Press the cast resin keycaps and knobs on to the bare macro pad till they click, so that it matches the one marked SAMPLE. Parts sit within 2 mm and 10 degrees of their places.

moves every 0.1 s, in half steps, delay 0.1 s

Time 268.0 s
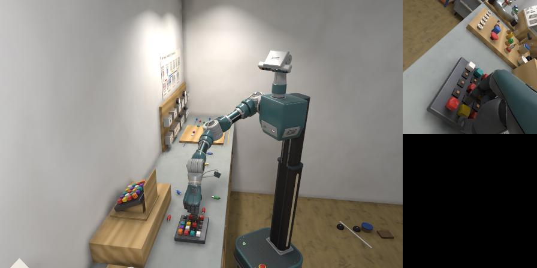C522 R492700500500600500486500401012t515528624i516565626m507544565r490542558l478541552e517637602

R502490501m500500506r500498506l500500504
R502480501m500500503l500500502
R502464516501504502500m499500502r500501503l500500502
R501452535501508502500m499500502r500500502
R500450566500512500500m500500502e457474576
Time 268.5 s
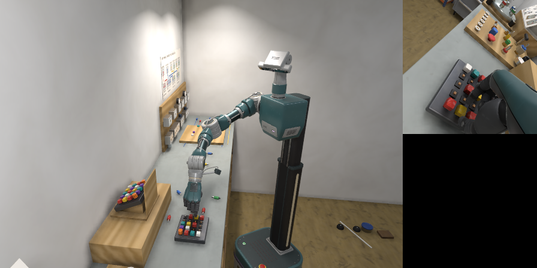C522 R492695502499600500484500401012t515528624i515565626m506544572r490540565l478540558e515635604

R499456592499516498500l501500501e455478600
R497470609500518500500m500500501e461482613
R499480615500518500500e471490614
R499490615500516500500l500499501e482494613
R501496614501516498500
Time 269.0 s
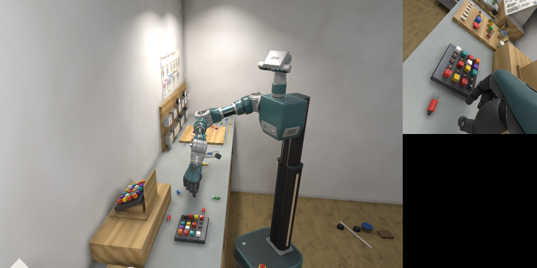C522 R491686527499600499470499405012t515528624i515565626m506544574r490540566l479540559e505630629

R501500614501516498500m500500501
R499500615501518498500
R499502615502518499500
R498500613502516499500e521490604
R498502613502516499500e526486603
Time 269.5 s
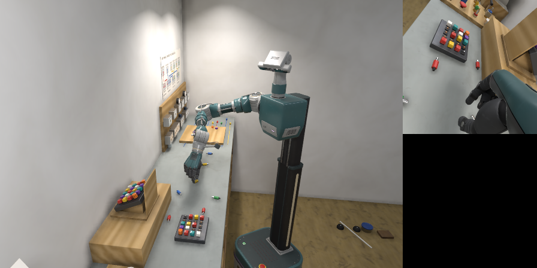C522 R491686557499600499455499411012t515528624i515565626m506544574r490540566l479539560e505630659

R498500613502516499500e533482605
R500500612500516500500e542486600
R500500612500518500500e548480599
R498500613502518499500
R498500613501516498500
